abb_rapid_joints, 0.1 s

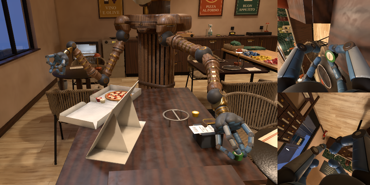R joints 8 27 8 121 20 -96 -95, 788 -317 236, 82 17 -55, -9 98 17, 15, tips 0 0 179, 34 0 132, 0 34 132, -35 0 132. L joints 71 84 -113 43 54 -24 104, 734 1049 79, 52 64 -57, 29 -76 -58, 44, tips 0 37 178, 29 0 175, 0 -27 175, -37 -3 178. Torso joints 264. Base. Camera 1593 1236 624, -72 -61 -33, -65 76 -2
T_ROB_R: MoveAbsJ [7.9,27.1,8.3,121.4,20.2,-95.5,-95.1], vmax, fine, tool0;
T_ROB_R: g_MoveTo 14.7;
T_ROB_R: Set_thumb [0.0,-0.3,178.8];
T_ROB_R: Set_index [34.2,0.0,131.9];
T_ROB_R: Set_middle [0.2,34.0,132.0];
T_ROB_R: Set_ring [-34.6,-0.5,132.1];
T_ROB_L: MoveAbsJ [70.7,83.6,-112.9,43.1,53.6,-24.4,104.5], vmax, fine, tool0;
T_ROB_L: g_MoveTo 44.4;
T_ROB_L: Set_thumb [0.0,36.9,177.7];
T_ROB_L: Set_index [28.9,-0.1,174.8];
T_ROB_L: Set_middle [0.0,-27.1,174.8];
T_ROB_L: Set_ring [-36.7,-2.7,177.7];
Set_torso [264.1];
Set_base [0.0,0.0,0.0];

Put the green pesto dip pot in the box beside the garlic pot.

T_ROB_R: MoveAbsJ [7.9,27.1,8.3,121.4,20.2,-95.5,-95.0], vmax, fine, tool0;
T_ROB_R: g_MoveTo 14.9;
T_ROB_R: Set_thumb [0.0,-1.2,179.0];
T_ROB_R: Set_index [34.3,0.0,131.8];
T_ROB_R: Set_middle [0.2,34.0,132.1];
T_ROB_R: Set_ring [-34.3,0.2,132.7];
T_ROB_L: MoveAbsJ [76.3,87.8,-112.9,55.9,48.6,-29.2,111.2], vmax, fine, tool0;
T_ROB_L: g_MoveTo 29.8;
T_ROB_L: Set_thumb [0.0,31.4,175.5];
T_ROB_L: Set_index [28.8,-0.1,174.9];
T_ROB_L: Set_middle [0.0,-27.3,174.8];
T_ROB_L: Set_ring [-28.7,4.1,174.7];
Set_base [-0.1,0.0,0.0];
